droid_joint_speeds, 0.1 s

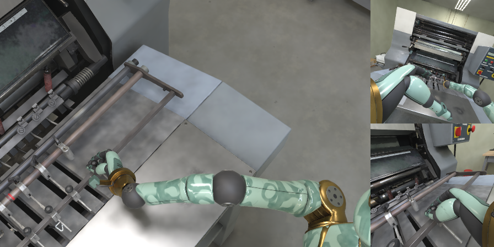R joints 119 4 -8 59 115 42 -13, 595 -364 1053, 75 -18 -63, -31 -95 -10, 0, tips 15 37 103, 14 48 104, 4 35 61. L joints 125 51 105 83 136 66 -127, 379 77 1346, -25 -85 -46, -95 30 -5, 81, tips 13 10 103, 18 -89 104, 3 -89 105. Torso joints 726. Camera 429 125 2176, -6 -46 -88, -100 10 2

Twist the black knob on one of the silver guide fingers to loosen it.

[0.26, 0.08, -0.34, 0.62, -0.57, -1.11, 0.44, 1.00, 0.000, 0.000, 0.000, 0.000, 0.000, 0.000, 0.000, 0.000, 0.000, -0.03, -0.05, -0.01, -0.08, 0.00, 0.00, -0.04, 0.00, 0.000, 0.000, 0.000, 0.000, 0.000, 0.000, 0.000, 0.000, 0.000, 0.000]
